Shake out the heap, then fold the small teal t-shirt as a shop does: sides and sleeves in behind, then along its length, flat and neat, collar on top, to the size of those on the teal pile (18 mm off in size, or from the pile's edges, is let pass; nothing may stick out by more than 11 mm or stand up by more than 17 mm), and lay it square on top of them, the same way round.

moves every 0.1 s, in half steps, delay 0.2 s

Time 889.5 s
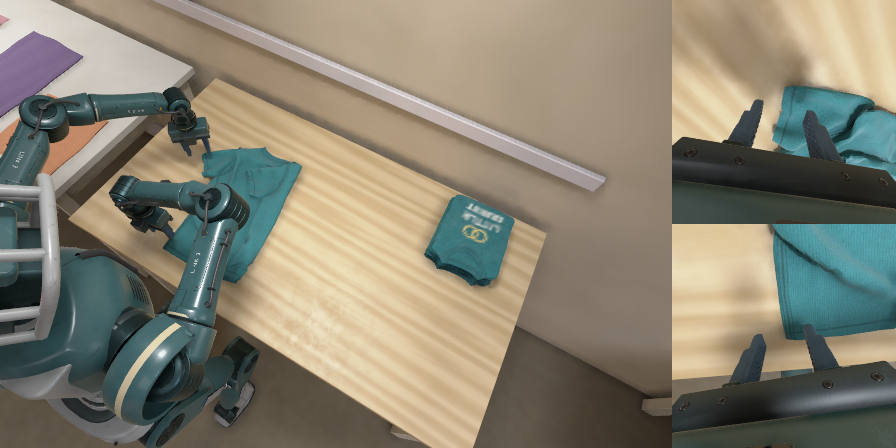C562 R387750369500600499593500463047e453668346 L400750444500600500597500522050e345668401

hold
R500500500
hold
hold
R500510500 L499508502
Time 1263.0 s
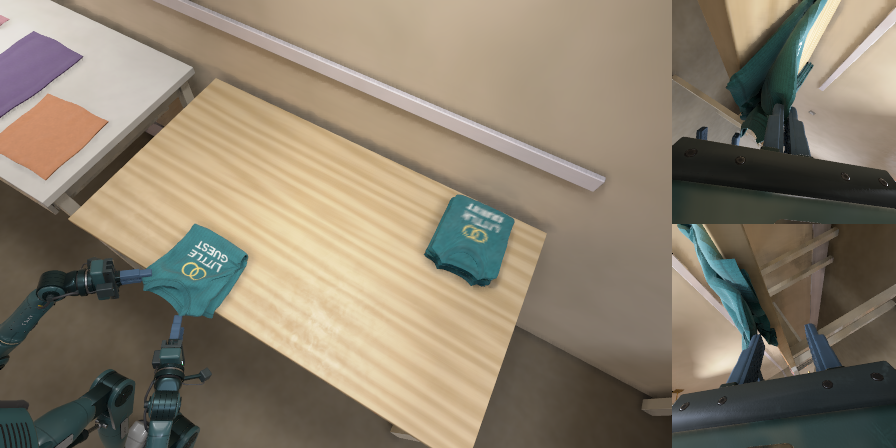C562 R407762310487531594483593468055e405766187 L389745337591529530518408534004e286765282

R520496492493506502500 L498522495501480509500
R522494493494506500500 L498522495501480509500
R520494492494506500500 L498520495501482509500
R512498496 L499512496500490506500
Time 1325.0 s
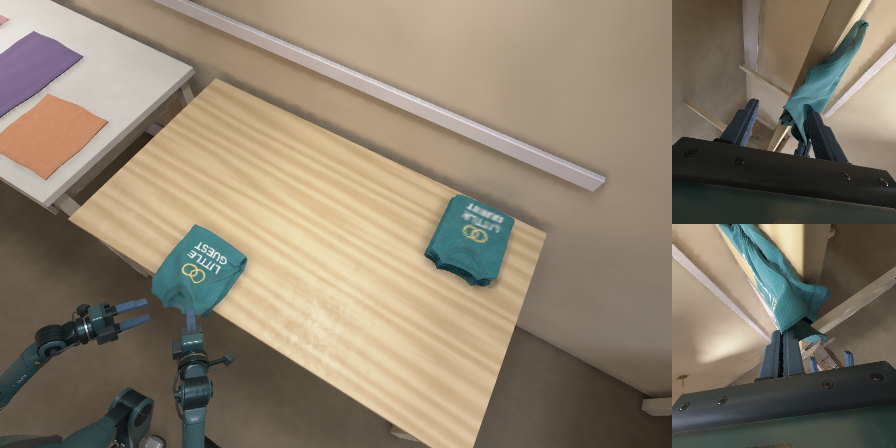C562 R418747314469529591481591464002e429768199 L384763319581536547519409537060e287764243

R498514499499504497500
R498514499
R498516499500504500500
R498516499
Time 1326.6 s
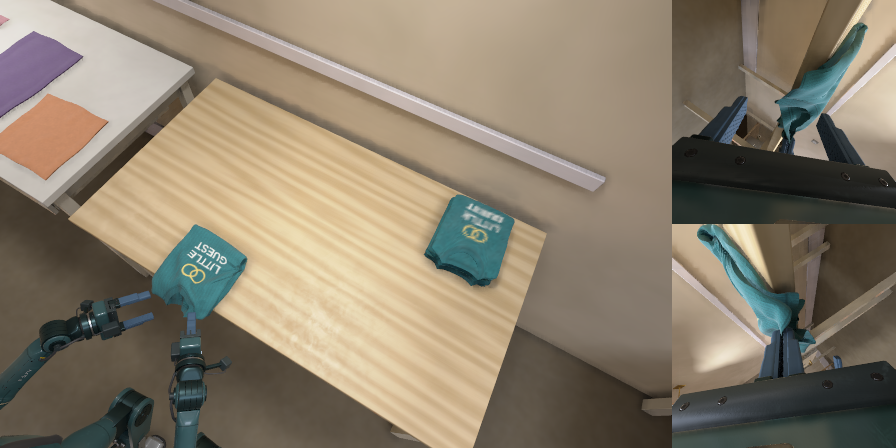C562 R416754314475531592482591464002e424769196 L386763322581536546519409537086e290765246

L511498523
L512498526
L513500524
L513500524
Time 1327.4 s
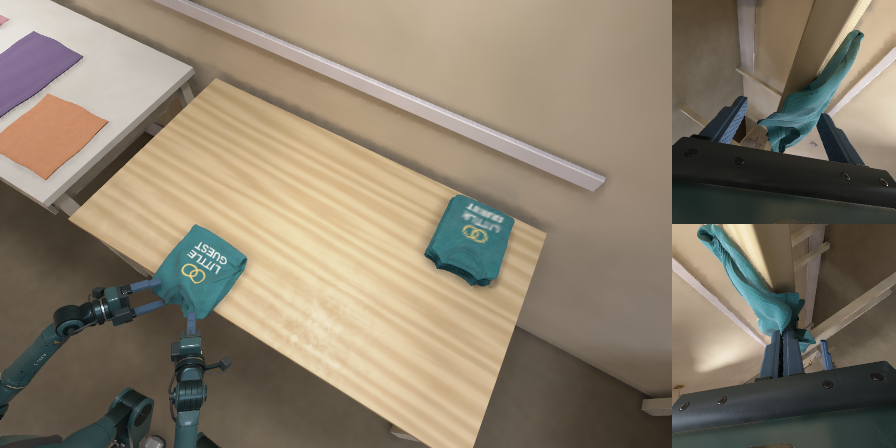C562 R416754314475531592482591464002e424769196 L391763332581536546519409537086e296766255

L499482497
L496478492
L496478492500500500460
L496478492500500500466
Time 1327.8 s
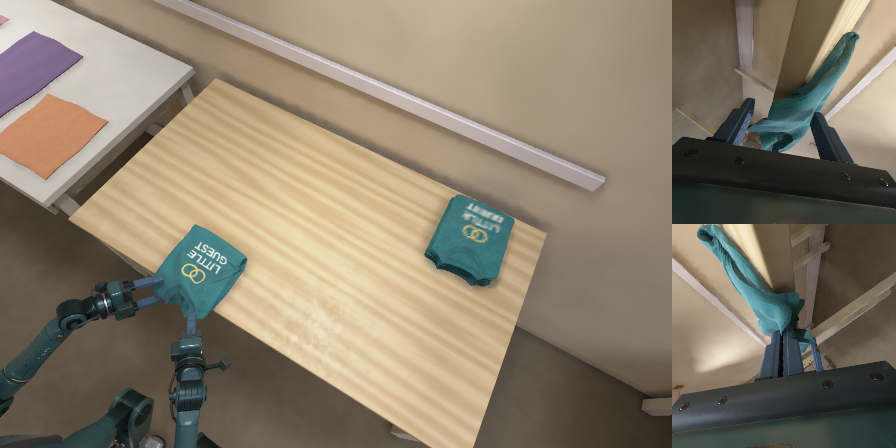C562 R416754314475531592481591464002e424769196 L392760334581536546519409537060e297766258

L494478492
L494480492
L496484492500500500471
L496488494
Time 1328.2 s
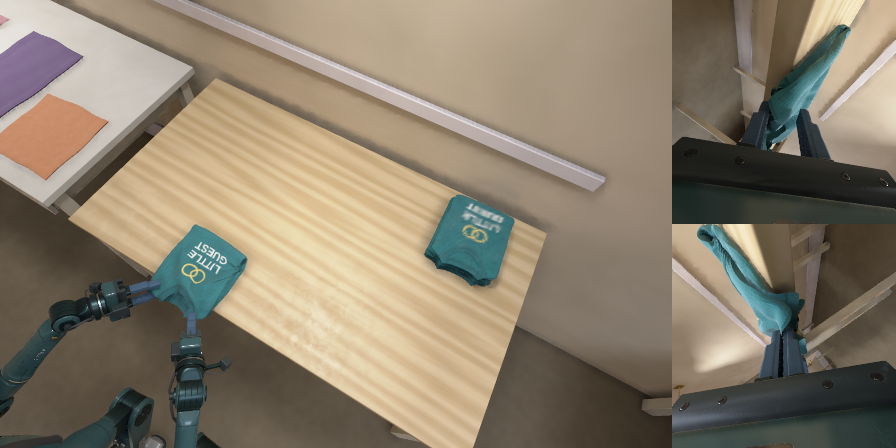C562 R416754314475531592482591464002e424769196 L391755332581536547519409538024e297766258

L498494495
L498496495
L498496495
hold
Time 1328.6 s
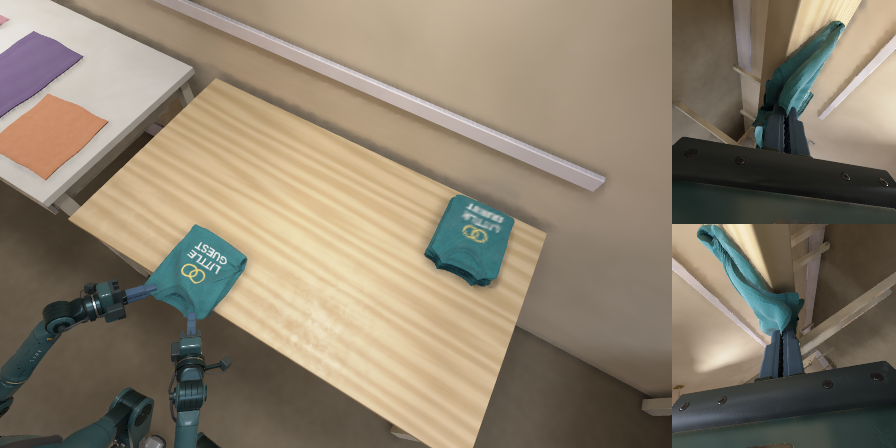C562 R416754314475531592482591464002e424769196 L390753331581536547519409538003e297766258

hold
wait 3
R500494500500502500500 L498496499
R502490501 L497492501
R502488501 L497488503
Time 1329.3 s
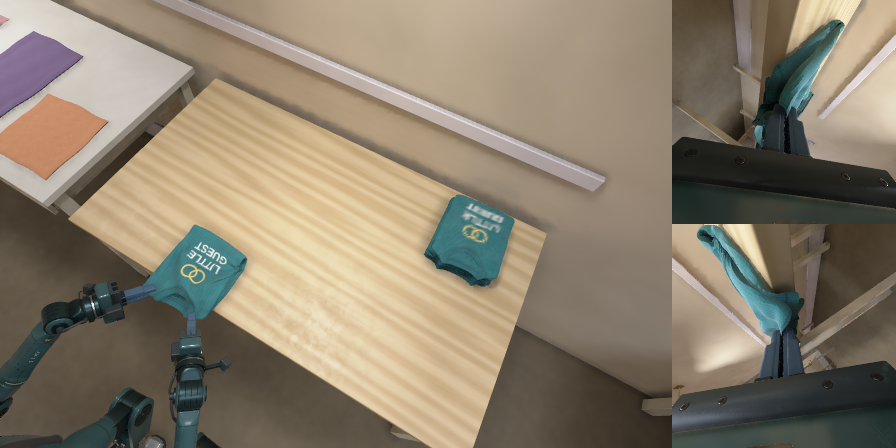C562 R416754314475531592481591464002e424769196 L390753330581536546519409538003e297766258

R502486501500502500500 L497488503
R502486501 L497488503
R502488501 L495490502
R504494501 L494494504
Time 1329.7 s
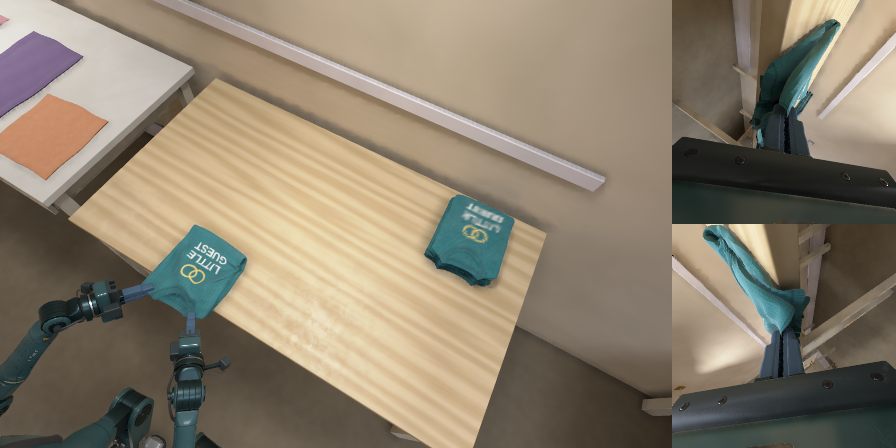C562 R417752314476531592481591464002e423769197 L389751331581536546519409538003e297766259

R503498499501502498500 L492500504
R503502499 L492502506
R501502498 L490504505
R503502499498502499500 L490504505
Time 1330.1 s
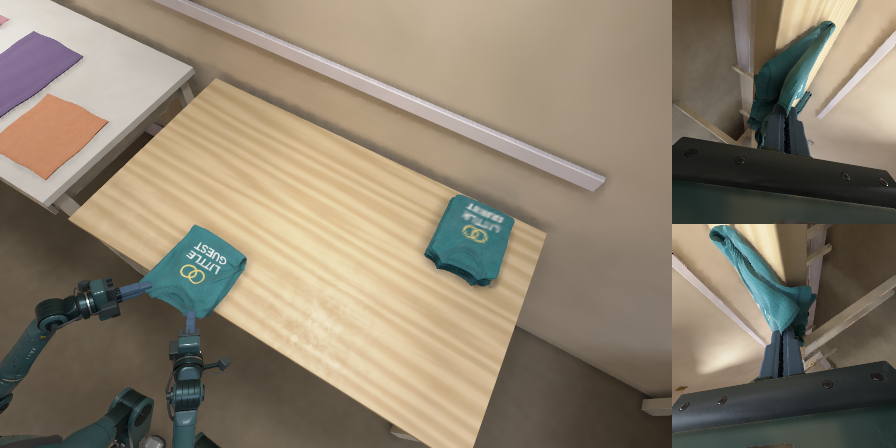C562 R417751314477532592481591464002e423769198 L388750331581536546519409538003e296765260

L492504504
R501500498 L495502502
hold
hold
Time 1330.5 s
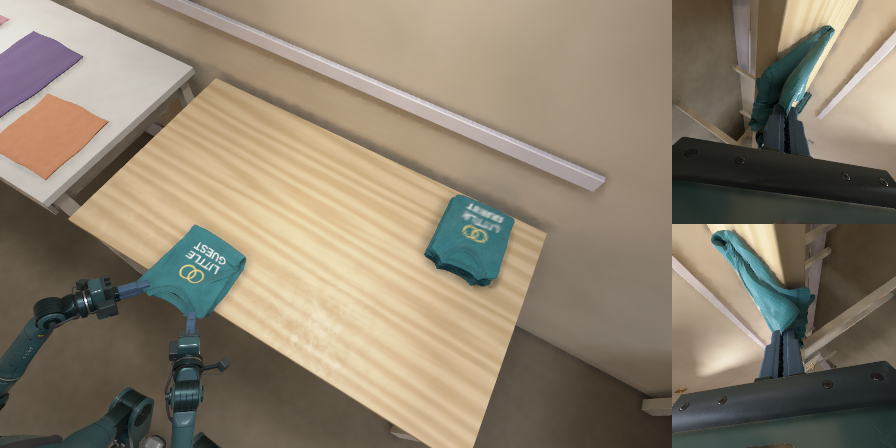C562 R418751313478532592481591464002e422769198 L386750332581536546519409538003e294765260

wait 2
R502502501 L502502501
R504504501 L506504500
R504506501 L509504499
R504506501 L509504499
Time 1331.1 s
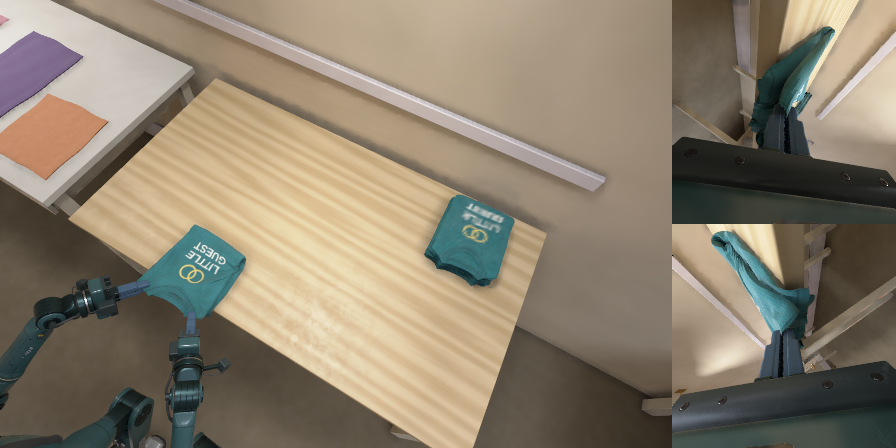C562 R418751313478532592481591464002e422769197 L386751332581536546519409538003e294765259

R504504499 L507504498
R504504499 L507504498
R502506501 L504506499e497498501
R501508503 L504508501
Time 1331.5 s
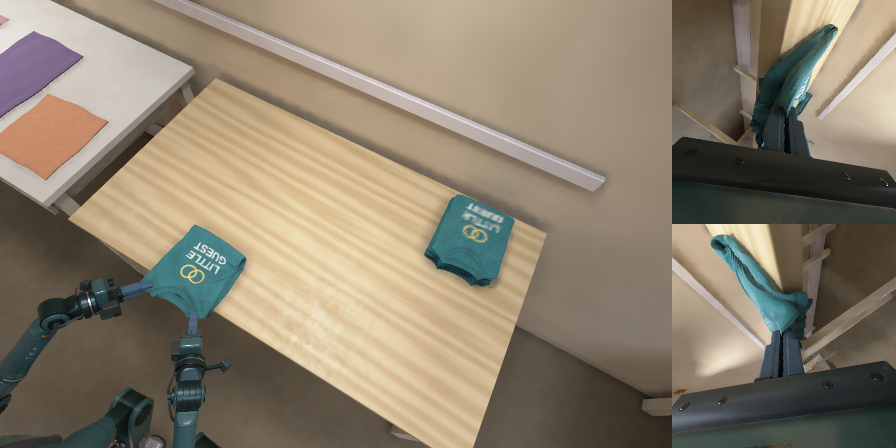C562 R419752313478532592481591464002e423769197 L388752332581536546519409538003e296765259

R501508503 L502510501
R502510501 L502510501
R502510501 L501510503
R501508503e508500496 L501510503
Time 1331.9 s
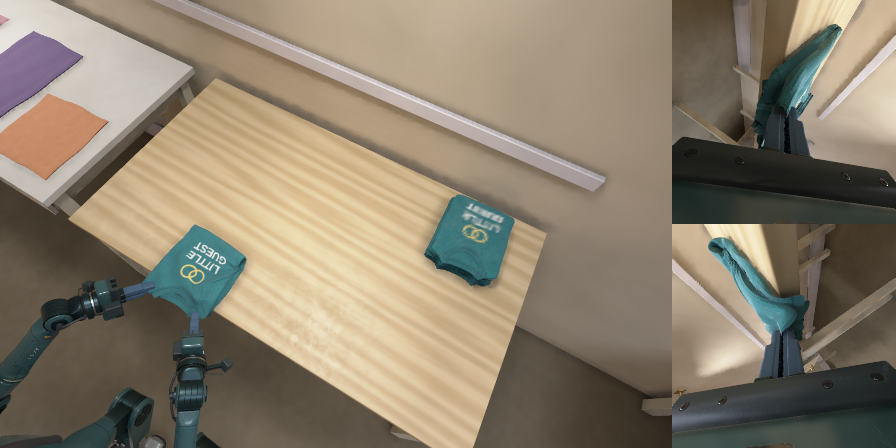C562 R419754314478532592481591464002e423769196 L389754332581536546519409537003e296765259

hold
hold
hold
hold
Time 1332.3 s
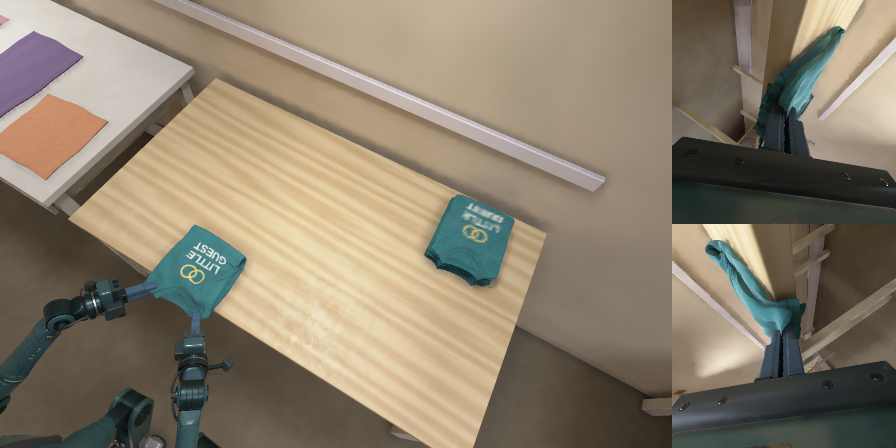C562 R419755314478532592481591464002e424769196 L389755333581536546519409538003e295765259

hold
L500504500500500500510
L500508500500500500531
L497514497
L495518496500500500540
L495518502500500500540
L497516508500500500533
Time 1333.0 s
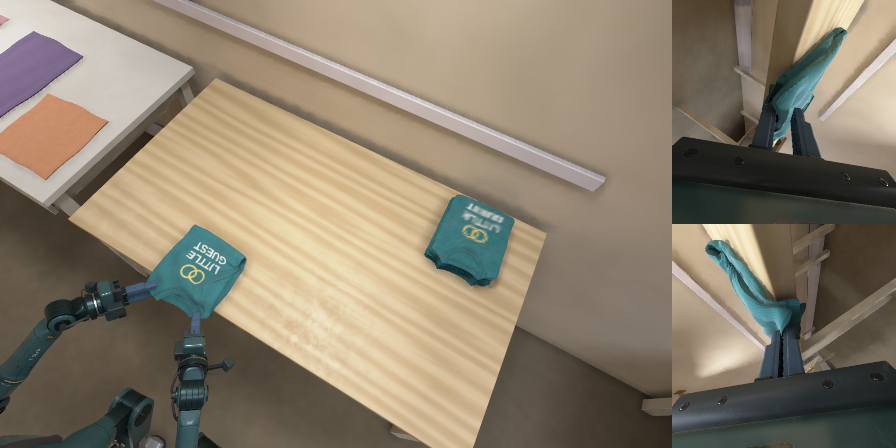C562 R419755314478532592481591464002e424769196 L388757332581536546519409538028e294765257

L499516510
L499516508500500500531
L502512511
L507506517
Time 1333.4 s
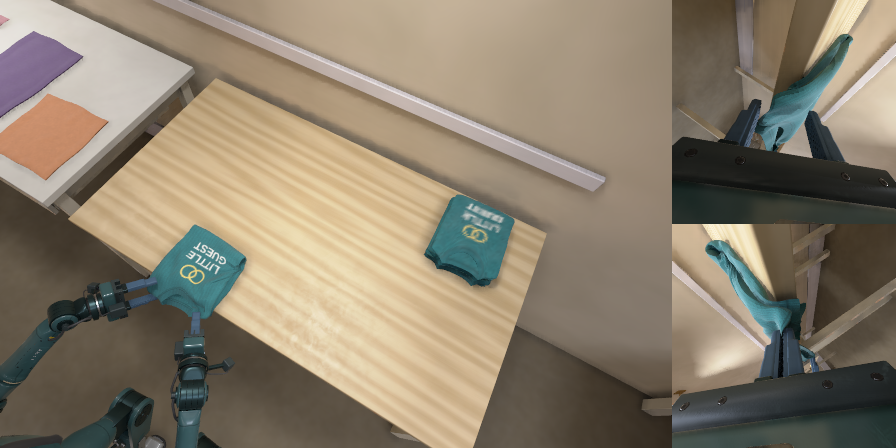C562 R419755314478532592481591464002e424769196 L388761334581536546519409538064e294765257

L508504520
L507506517
L505504510
hold
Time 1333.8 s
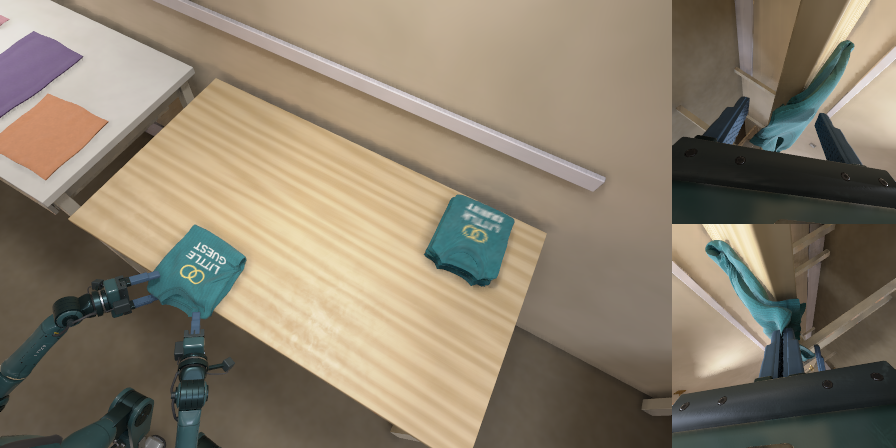C562 R419755314478532592481591464002e424769196 L389762337581536546519409538082e295765260

hold
hold
hold
L500500500512496496500
L498500499525494490500e487502470
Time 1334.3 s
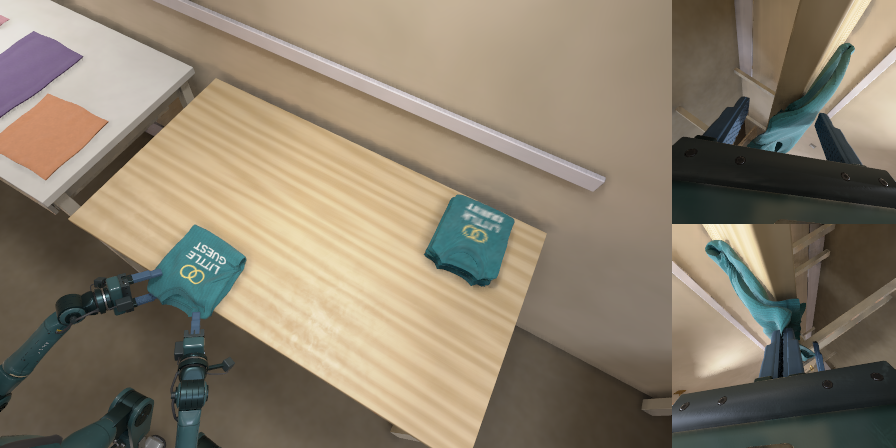C562 R419755314478532592481591464002e424769196 L389763338581536546519409538082e296765260

L497500497530492487500
L496498499530492487500
L497498497531492485500
L497498497531492485500
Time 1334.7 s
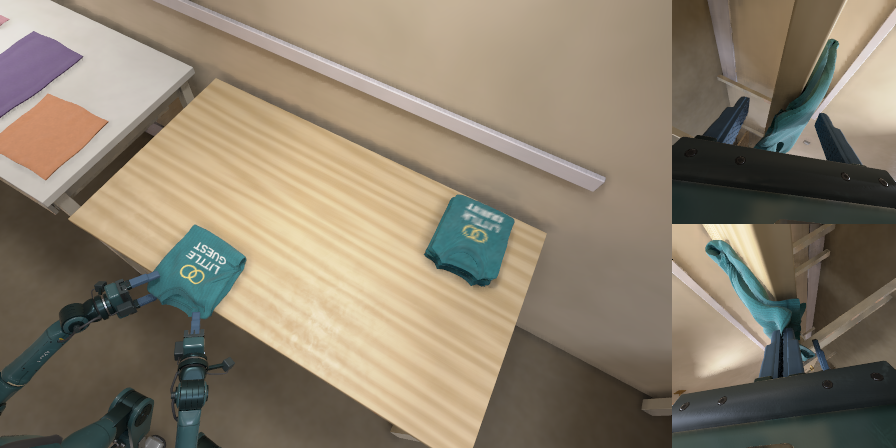C562 R419755314478532592481591464002e424769196 L389762338580520556510402520082e293765254

L497500497531492485500
L497498497529492485500
L495498496529492485500
L495496496526494486478
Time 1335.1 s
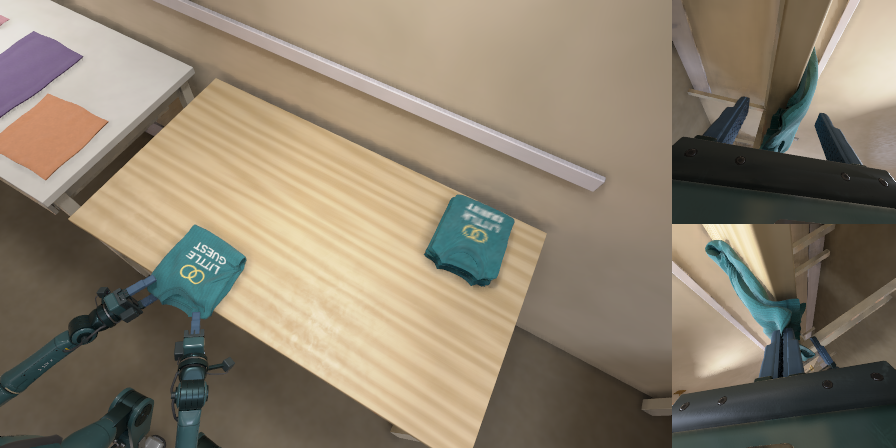C562 R419755314478532592481591464002e424769196 L388762337578498563499400498082e289764253

L498492499516496491500
L501488503506498496500
L503484503
L503486503
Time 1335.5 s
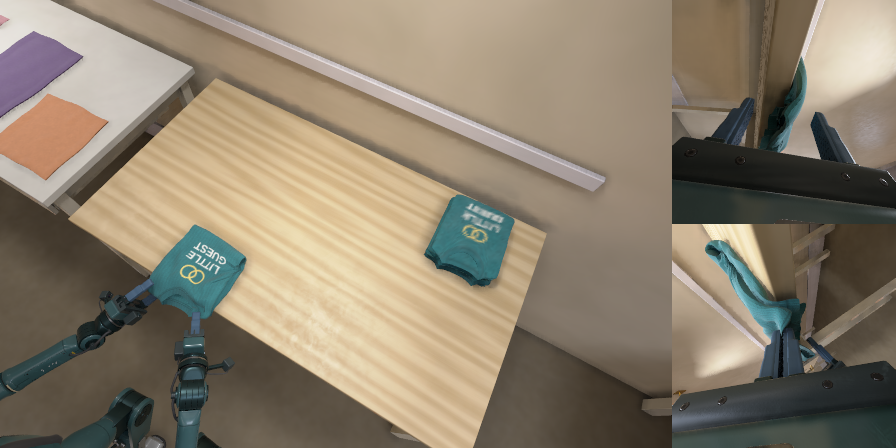C562 R419755314478532592481591464002e424769196 L388761337575484564492401485062e287763256

L501492503
hold
hold
hold
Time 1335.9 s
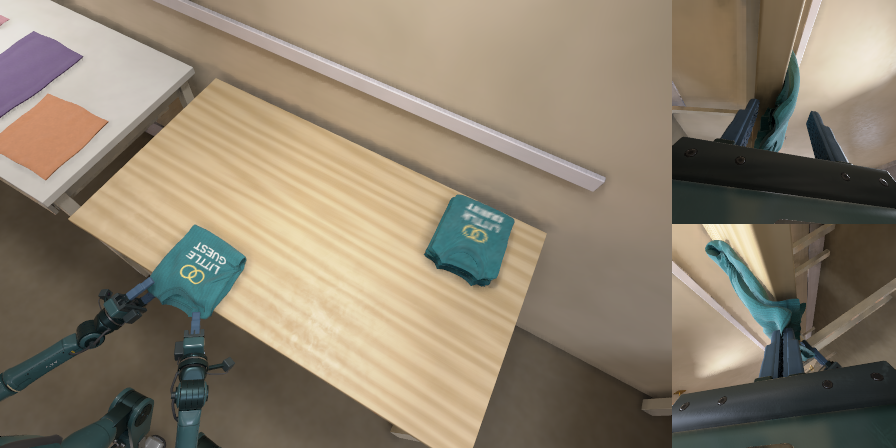C562 R419755314478532592481591464002e424769196 L388759337575484564492401485060e288763256

L500496500500500500486
L501492503
L501490503
L501490503500500500480
L503492503492500504500
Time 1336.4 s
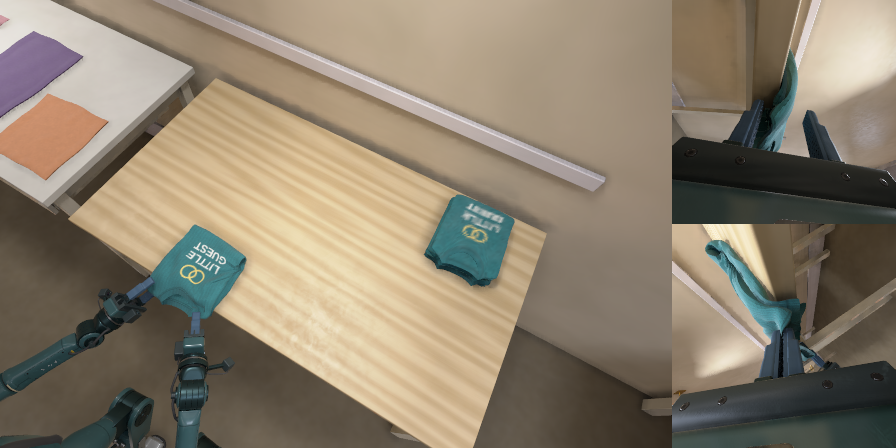C562 R419755314478532592481591464002e424769196 L388758337575484564492401485046e288763256

L503494503487500506500
L503496503484500509500
L501498503484500509500
L499500502490500505500
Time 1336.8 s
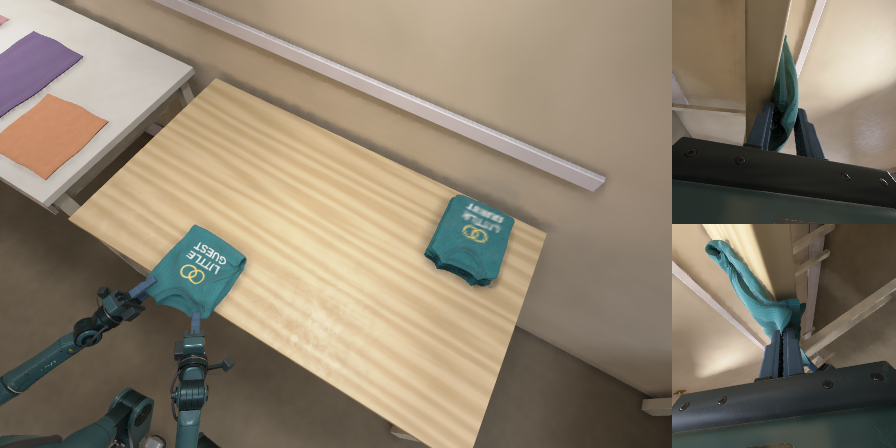C562 R419755314478532592481591464002e424769196 L389756338576490565495401491026e293766251

hold
hold
L500498500
hold
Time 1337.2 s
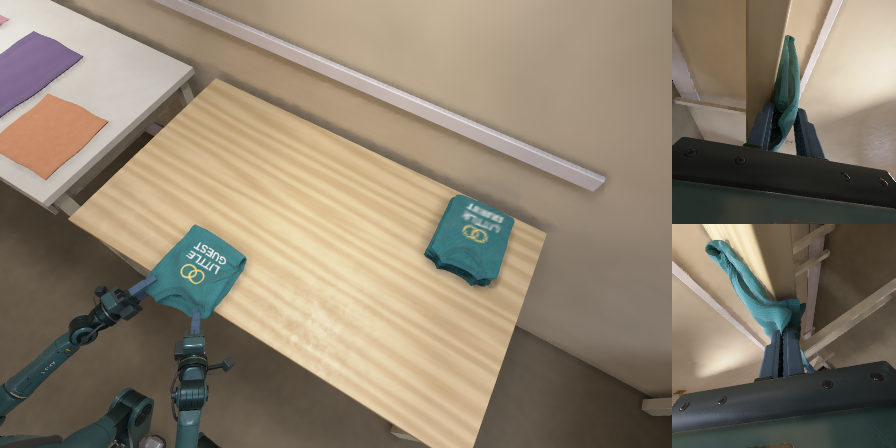C562 R419755314478532592481591464002e424769196 L389756338576497565498400497026e296767249

L500500500500500500490
L500502500497500501500
L500506500494500504490
L500506500495500502492
L500506500497500501493
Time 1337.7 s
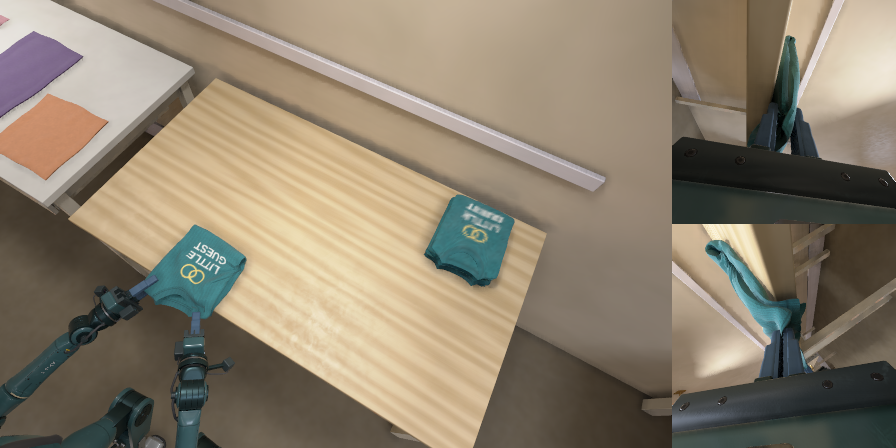C562 R419755314478532592481591464002e424769196 L389756338576499565500400499013e297767248

L500506500500500500495
L500502500500500500500
hold
hold
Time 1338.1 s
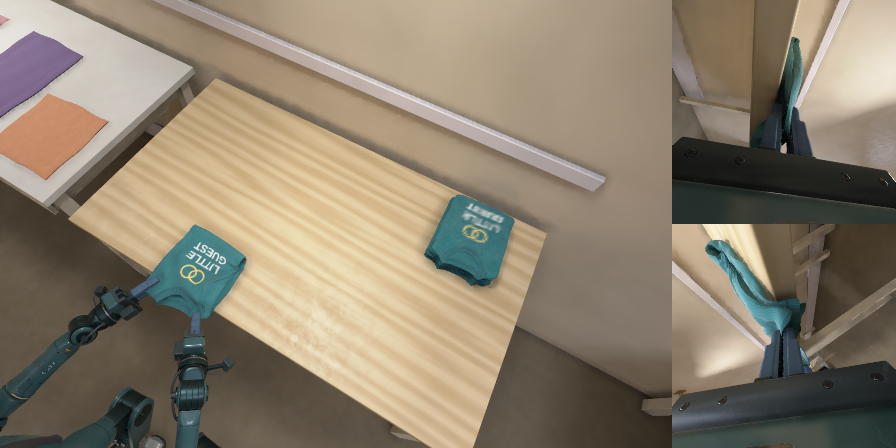C562 R419755314478532592481591464002e424769196 L389757338576500565500400500008e297767247

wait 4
R501504498500500500510
R499508497502500501532
R499512496505500498500
R498512495506500496500
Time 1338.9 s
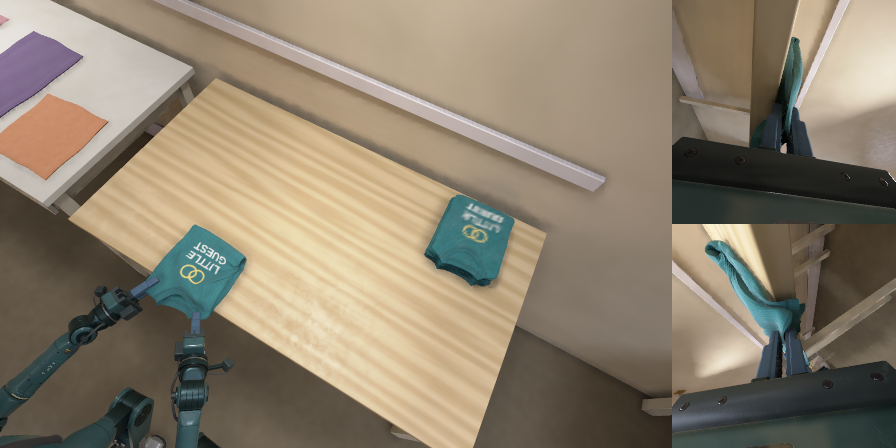C562 R419755314478532592481591464011e424769196 L389757338576500565500400500008e297767247

R498510495508500496500
R498510495510500495532
R499514497519502490500
R500516500527506484500
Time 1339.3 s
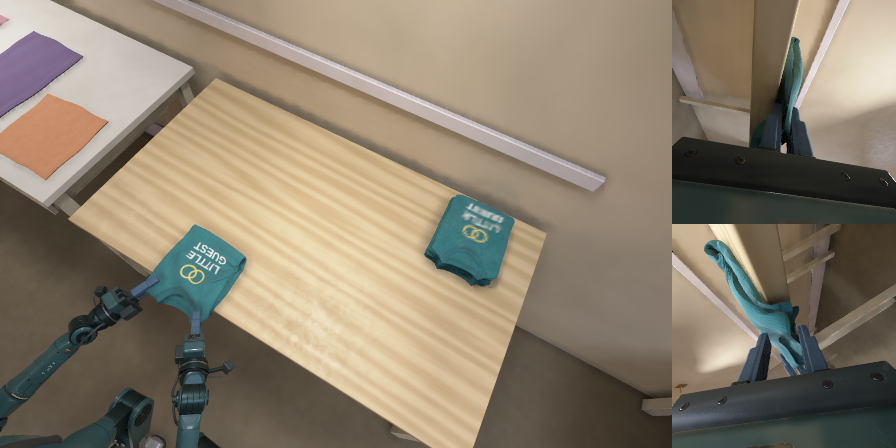C562 R419758313479528594483593468038e424769192 L389757338576500565500400500008e297767247

R501518498529506483500
R499516497529506483529e504498472
R502512501529508483500e502498482
R501506504529510485500e509498493
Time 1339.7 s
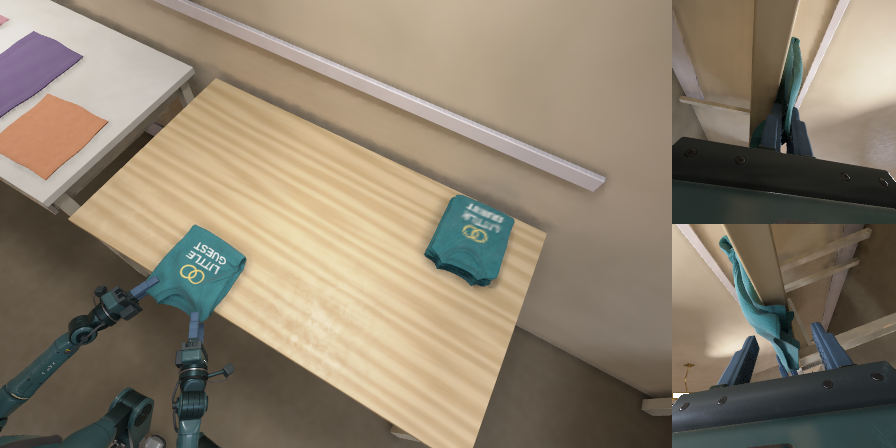C562 R419761312486509599495599490074e425769185 L389757338576500565500400500008e297767247

R502502507529510485500
R504502508529510485500
R506502506530512487500e539496516
R504500506530512487500
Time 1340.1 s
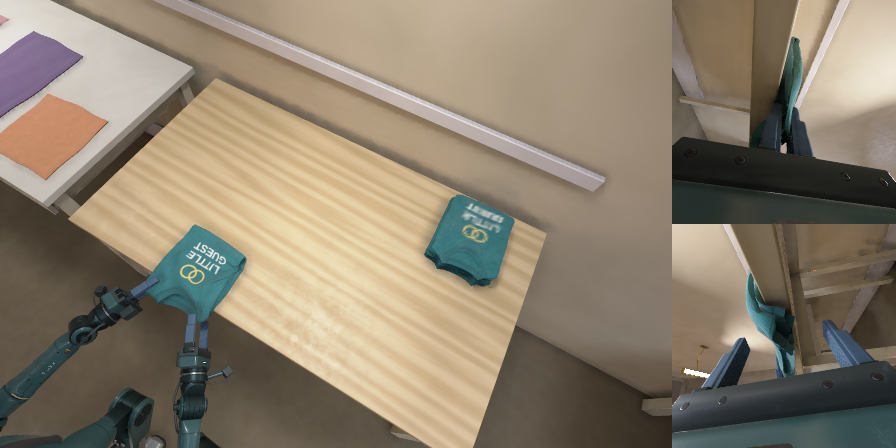C562 R419763313493490599506599511090e429768184 L389757338576500565500400500008e297767247

R504502506530510487500
R502500505527508488500
R501500503517506493500
hold
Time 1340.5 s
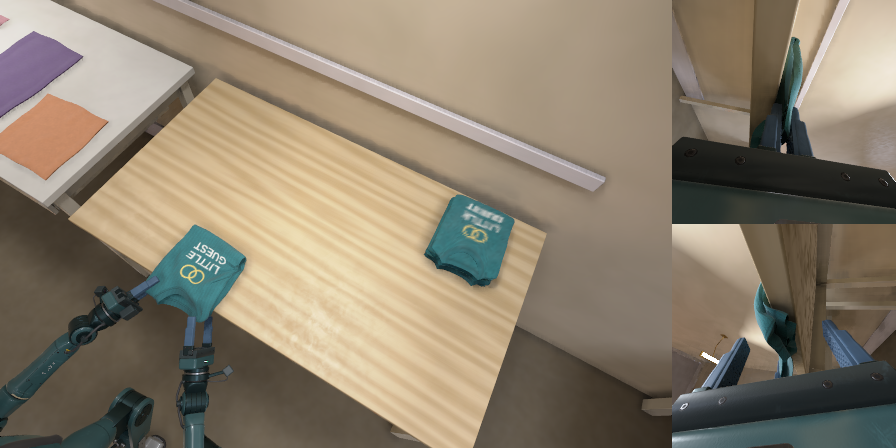C562 R420763314499469595516594531090e436767190 L389757338576500565500400500008e297767247

hold
hold
R500496500509508499490
R499492502520516498500e484502522
R497490501524518498500e484502533
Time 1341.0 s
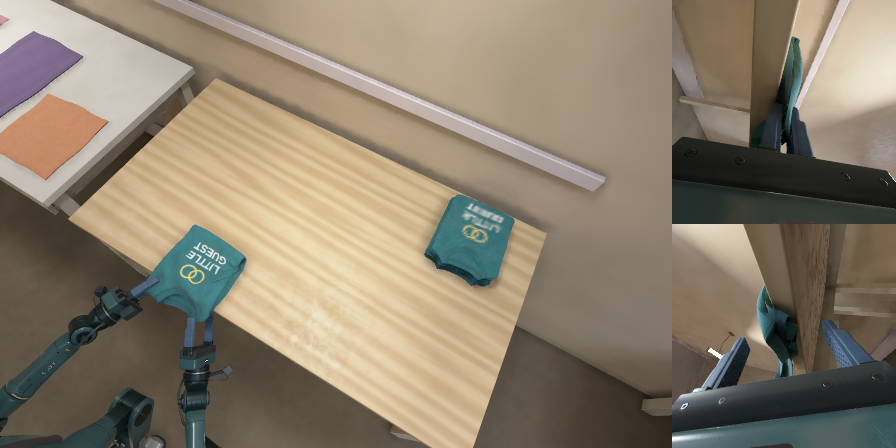C562 R420763314500465594518592534090e434767192 L389757338576500565500400500008e297767247

R499490502524520498500e479502535
R497490501523520500500e478502539
R498490499523518500500e483498541
R500494500515510501500
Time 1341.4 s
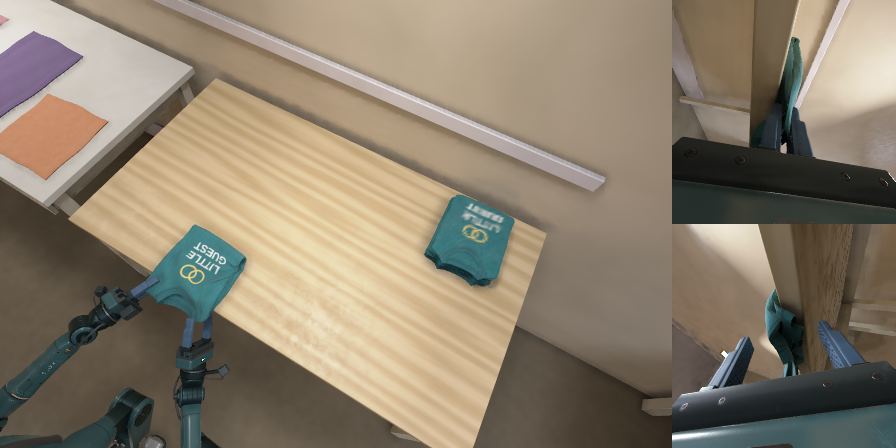C562 R420761314513450586524585546080e430768199 L389757338576500565500400500008e297767247

R500498500
hold
R500500500500500500500
hold
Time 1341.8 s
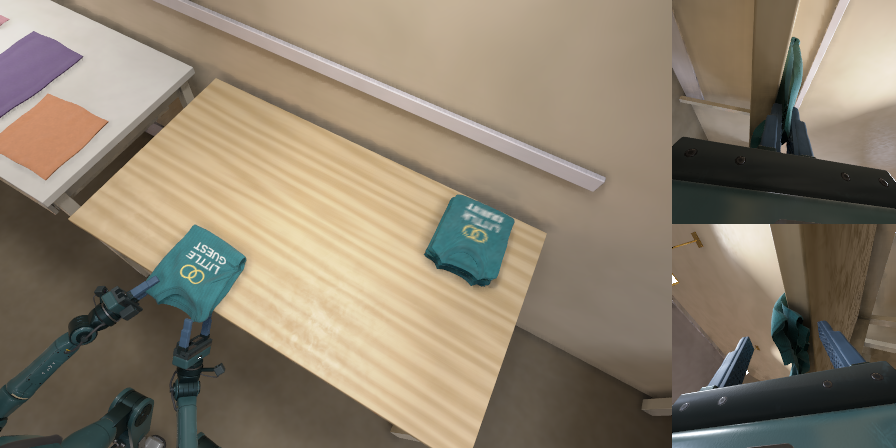C562 R420760314518443580527581552080e429767202 L389757338576500565500400500008e297767247

hold
R500496500
R499494497
R499494497
R499492497500500500494
R500490500
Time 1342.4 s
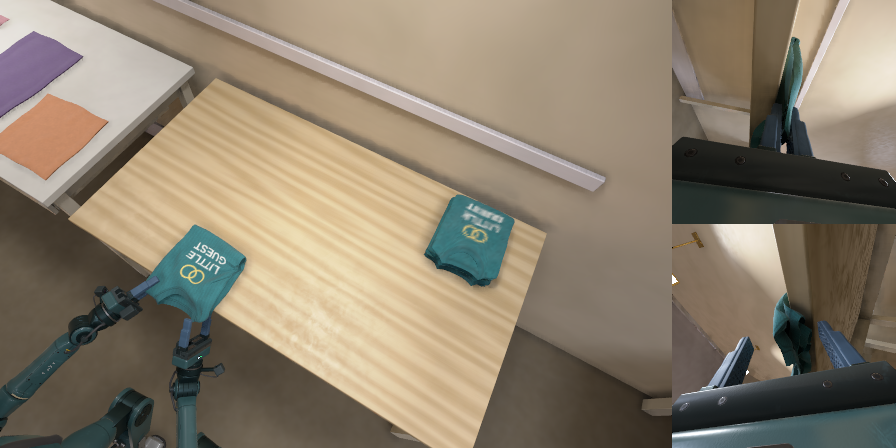C562 R419759314518443580527581552080e429768202 L389757338576500565500400500008e297767247

R500488500
R501488503
R501490503
R501488503
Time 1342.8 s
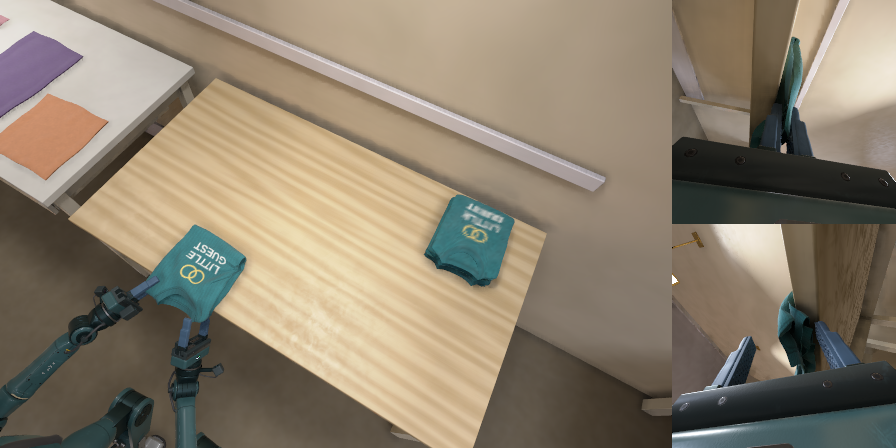C562 R419757314518443580527581552074e429768201 L389757338576500565500400500008e297767247

R501486503
R501486503 L500500500
hold
hold
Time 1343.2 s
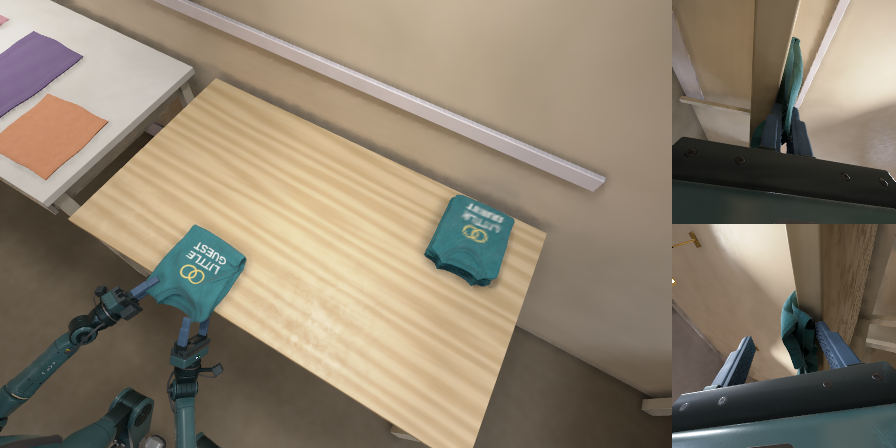C562 R419757314518444581526582550075e429768200 L389757338576500565500400500008e297767247

R500492500
R499498497503500499495
R500496500497500503500
R501500503490500505487
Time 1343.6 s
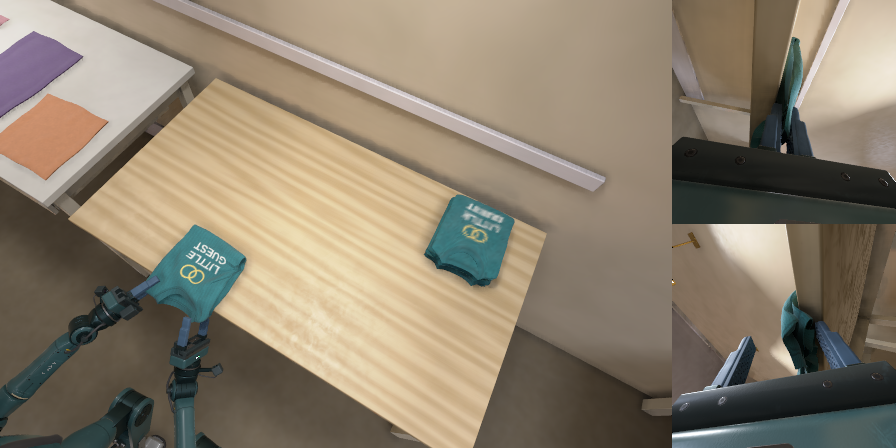C562 R419756314519444581526582551072e429768200 L389757338576500565500400500008e297767247

R501496504490500505500
R501494503492500504500
R501494503492500504500
R503496503492500504500
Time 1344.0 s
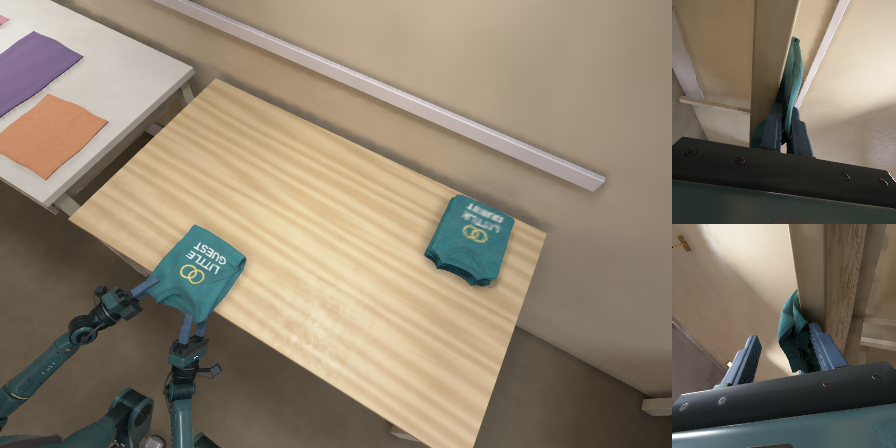C562 R420755315521450584523586545059e428768198 L389757338576500565500400500008e297767248

R501494504492500506500
R501496504492500506500
hold
hold
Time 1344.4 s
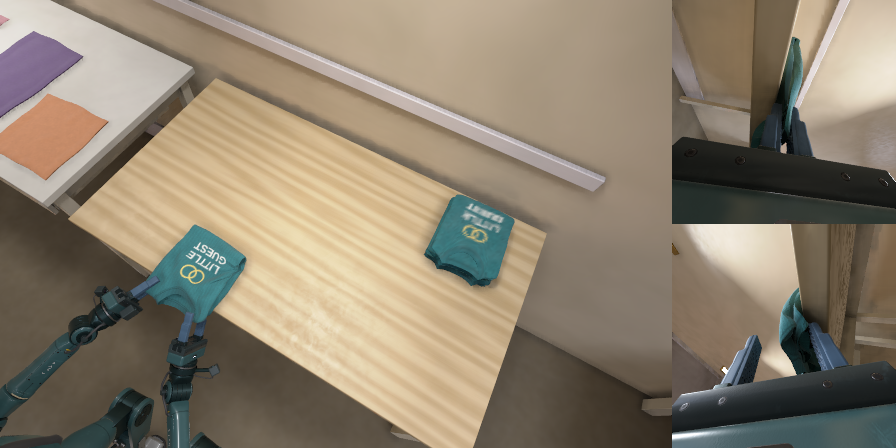C562 R420754316522456587520590540059e426769196 L389757338576500565500400500008e297767248

R500498500
hold
hold
hold
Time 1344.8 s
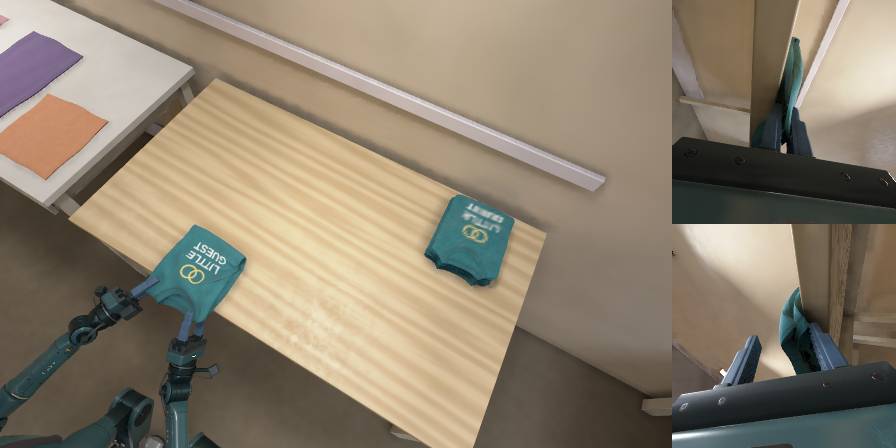C562 R420754316522457587520590539059e425769196 L389757338576500565500400500008e297767247

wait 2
Re510500501
Re522498504
R502498501498500499485e528496506
R501498503493498502500e519496500
R502498505490498505500
